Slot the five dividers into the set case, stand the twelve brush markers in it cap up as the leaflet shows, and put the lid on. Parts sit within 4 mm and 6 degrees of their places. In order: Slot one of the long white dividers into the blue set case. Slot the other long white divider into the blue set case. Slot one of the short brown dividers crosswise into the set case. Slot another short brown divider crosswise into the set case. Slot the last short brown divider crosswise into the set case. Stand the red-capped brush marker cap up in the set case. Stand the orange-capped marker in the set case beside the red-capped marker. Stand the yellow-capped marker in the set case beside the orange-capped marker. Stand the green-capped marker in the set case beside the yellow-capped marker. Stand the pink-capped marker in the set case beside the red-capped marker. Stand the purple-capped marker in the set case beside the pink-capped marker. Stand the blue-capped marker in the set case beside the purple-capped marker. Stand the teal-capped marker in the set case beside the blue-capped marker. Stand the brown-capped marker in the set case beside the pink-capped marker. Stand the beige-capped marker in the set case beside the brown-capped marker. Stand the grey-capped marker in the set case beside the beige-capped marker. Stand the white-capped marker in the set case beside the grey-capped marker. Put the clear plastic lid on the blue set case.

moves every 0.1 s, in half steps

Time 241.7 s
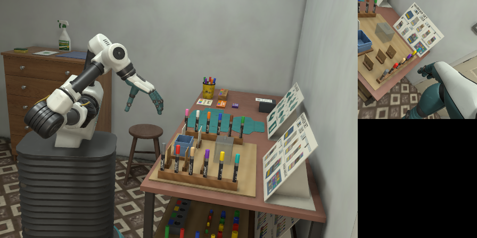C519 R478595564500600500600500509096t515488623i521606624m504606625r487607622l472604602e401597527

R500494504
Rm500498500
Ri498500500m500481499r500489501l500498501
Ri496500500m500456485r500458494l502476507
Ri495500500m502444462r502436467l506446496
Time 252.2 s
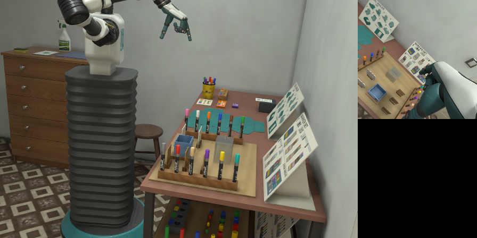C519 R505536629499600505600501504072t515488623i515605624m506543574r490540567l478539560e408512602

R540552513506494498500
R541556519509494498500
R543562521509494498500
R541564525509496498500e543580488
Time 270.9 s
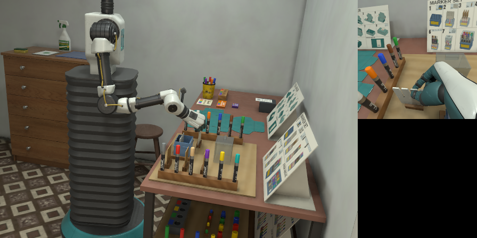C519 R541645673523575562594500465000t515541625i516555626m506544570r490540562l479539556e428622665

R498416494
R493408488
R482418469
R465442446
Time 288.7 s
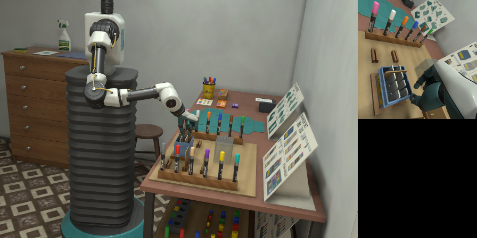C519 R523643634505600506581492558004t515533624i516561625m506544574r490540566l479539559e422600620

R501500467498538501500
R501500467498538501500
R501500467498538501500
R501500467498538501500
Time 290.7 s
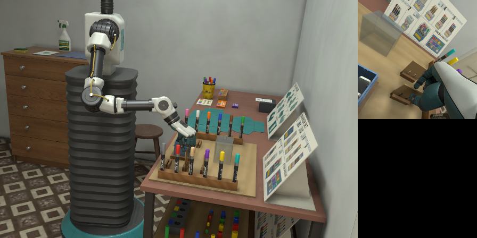C519 R524652610506600498596494472004t515533624i516561625m506544574r490540566l479539559e418607628

R501496502t500505500i501495500
hold
hold
Rt500505500i500495500
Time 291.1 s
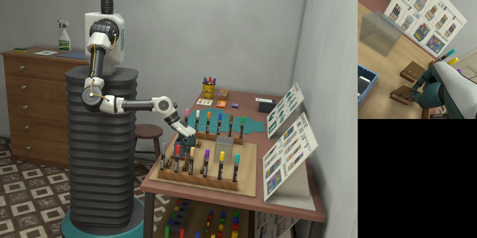C519 R524652610505600498596494472000t515538624i516556625m506544574r490540566l479539559e418607628

Rt500504500i500495500
Rt500504500
Rt500502499i501497499
Rt500504498i501495498m500500497r500500498l500500498
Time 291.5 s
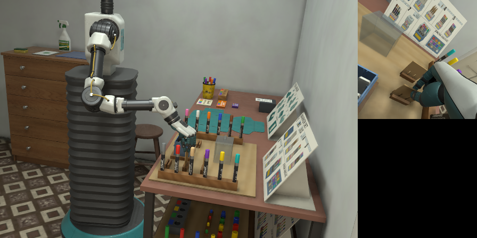C519 R524652610506600498596494472000t515539625i516554626m506544574r490540566l479539559e418607628

R500496503t500506498i501495498r500500497
R500480503t501507498i501494498m500500497l500500497
R500462503m500500497r500500497
R501450504500496500500
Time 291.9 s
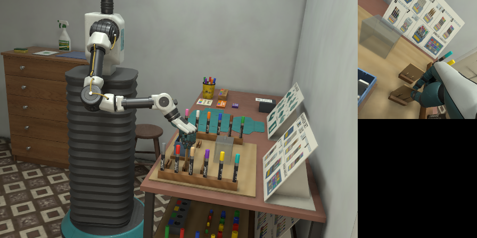C519 R524647610506600498596494472000t515540624i517554626m506544570r490540562l479539556e418605626

R502442509500492500500
R505422516500486500500
R507408522501478502500m500500499r500501499l500501499
R506410528501470502500
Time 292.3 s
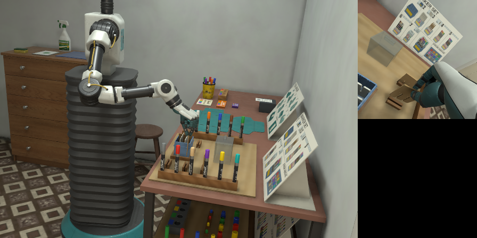C519 R525631613505600499599494485000t515540624i517554626m507544569r490541561l478540555e418596617

R503428530501466502500
R500458530500464500500
R497480530500462500500
R497494530500460500500
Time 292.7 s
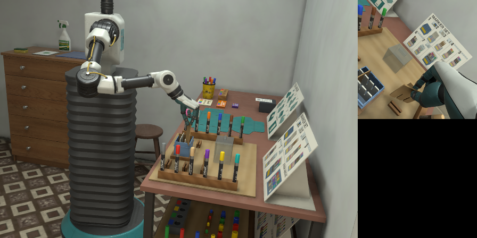C519 R524624619505600500599495511000t515540624i517554626m507544569r490541561l478540555e418583608

R498498531501460502500
R497498530501462502500
R495498531502462499500
R495498531502462499500
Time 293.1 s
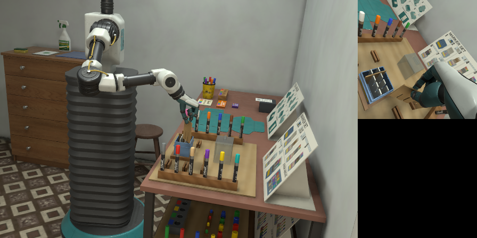C519 R523624625505600502592495539000t515540624i517554626m507544569r490541561l478540555e419581607

R497498530500462500500
R497498530500460500500
R497498530500460500500
R497498530500462500500
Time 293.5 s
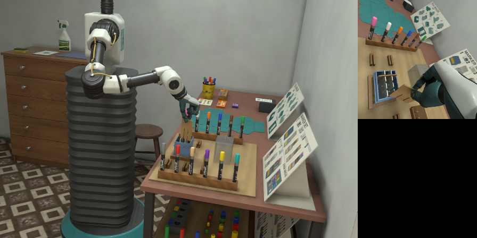C519 R523624631504600503577495563000t515540624i517554626m507544569r490541561l478540555e423585609

R495498531501462502500
R495498531501462502500
R497498530500462500500
R495498531500460500500
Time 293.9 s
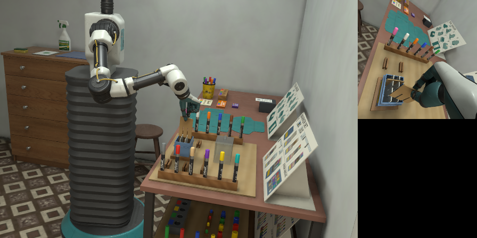C519 R522624637503600504557495582000t515540624i517554626m507544569r490541561l478540555e430591614

R495498531500460500500
R497498532500462500500
R498500531500466500500
R501504529500474500500
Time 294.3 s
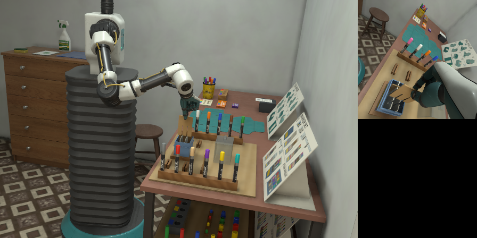C519 R521625642502600505535494593000t515540624i517554626m507544569r490541561l478540555e438596620

R503506525498482501500
R502502516498490501500
R499498508
hold
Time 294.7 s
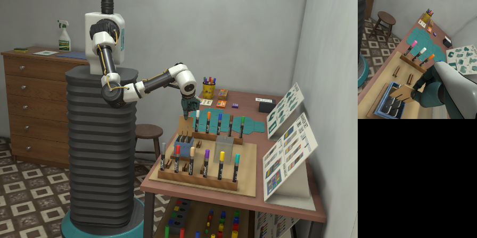C519 R522626646501600505527495596000t515540624i517554626m507544569r490541561l478540555e442600625

hold
hold
R500498503503504500500
R500498503506508498500
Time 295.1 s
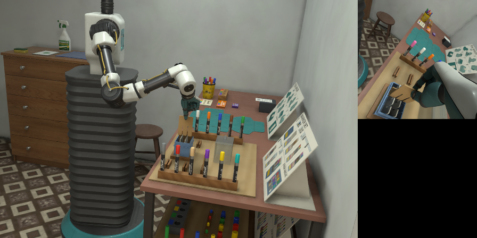C519 R522626646501600506529493596000t515540624i517554626m507544569r490541561l478540555e441599625

R497500502506508498500
R497500502
R498502501
R500506503
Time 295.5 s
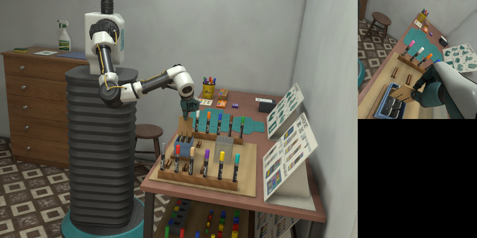C519 R521627646502600508531491595000t515540624i517554626m507544569r490541561l478540555e439599623

R500508503
R500508503
R500510503
R498510504
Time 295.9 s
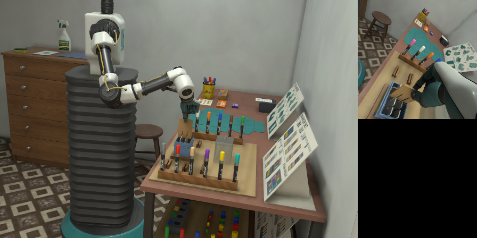C519 R522630646502600508531491595000t515540624i517554626m507544569r490541561l478540555e439600624

R498508504
R500508503
R498508501
R498508501
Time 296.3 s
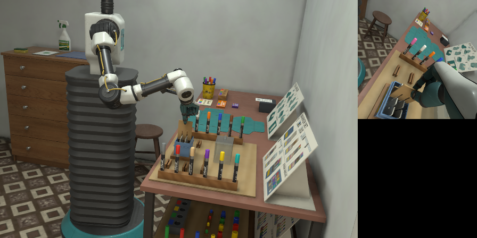C519 R521632646502600508531491595000t515540624i517554626m507544569r490541561l478540555e438601625

R498506501
R500502503
hold
hold
R500508503
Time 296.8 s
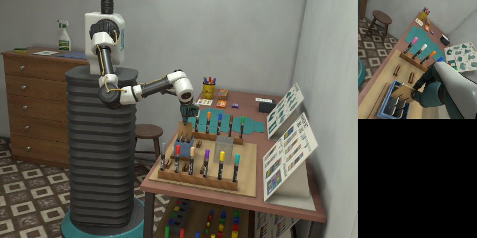C519 R521633646502600508531491595000t515540624i517554626m507544569r490541561l478540555e438601626

R500520503
R500530503t502506499
R501536502499498498500
R500542500
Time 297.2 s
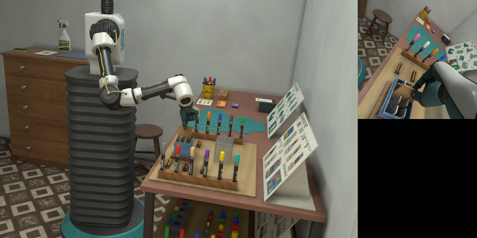C519 R522639646503600508531491595000t516540625i517554626m507544569r490541561l478540555e438604629

R500540503
R498538501
R500532503
R500526503
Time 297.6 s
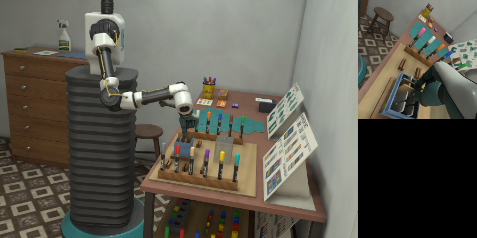C519 R522647646503600508530491595000t516540625i517554626m507544569r490541561l478540555e439606632

R500518503
R498510501
R498502501
hold
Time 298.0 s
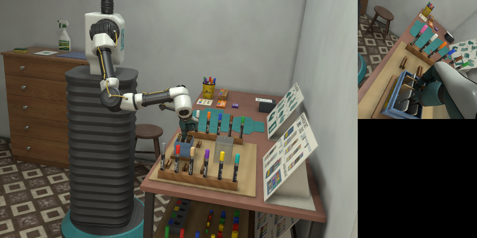C519 R522651646503600508530491595000t516540625i517554626m507544569r490541561l478540555e439607633

hold
R498496501t500503499i500497499
R498494501t501500500i500499500
R499490498t500498500i500502500
R498486497t500496500i500504500
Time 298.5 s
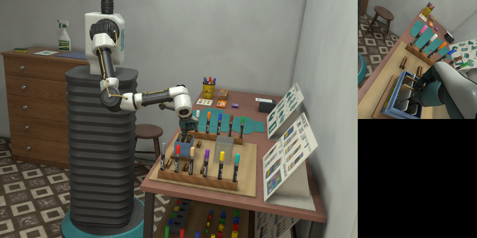C519 R522650645503600508530491595000t516539625i516556626m507544569r490541561l478540555e438607633

R499474498500502500500t500492499i499507499m500500501r500500501l500500501
R500464500500504500500t500494500i499507499m500500503r500500502l500499502
R505462494500510500500i499504499m500500502l501499503
R508470484500518500500i500501500m500500502r500500502l501499503
